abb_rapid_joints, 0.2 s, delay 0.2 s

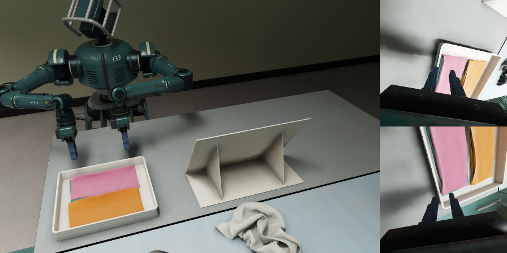R joints 88 35 -84 97 72 -83 -34, 544 -131 107, 33 4 -94, 94 10 33, 27. L joints 89 24 -86 96 -110 89 -13, 525 70 109, 34 4 -94, 94 9 34, 28. Torso joints 254. Base. Camera 1549 146 807, -84 15 -53, 19 98 -2
T_ROB_R: MoveAbsJ [87.5,35.2,-84.1,96.8,72.4,-83.4,-34.3], vmax, fine, tool0;
T_ROB_R: g_MoveTo 27.5;
T_ROB_L: MoveAbsJ [89.2,24.5,-86.1,95.8,-109.6,89.2,-13.4], vmax, fine, tool0;
T_ROB_L: g_MoveTo 28.0;
Set_torso [253.9];
Set_base [0.0,0.0,0.0];

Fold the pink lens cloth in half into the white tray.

T_ROB_R: MoveAbsJ [89.0,34.7,-82.8,109.6,79.5,-92.2,-20.1], vmax, fine, tool0;
T_ROB_R: g_MoveTo 53.0;
T_ROB_L: MoveAbsJ [89.9,33.1,-83.7,111.6,-100.5,94.5,-8.3], vmax, fine, tool0;
T_ROB_L: g_MoveTo 53.5;
Set_torso [255.5];
Set_base [0.0,0.1,0.0];
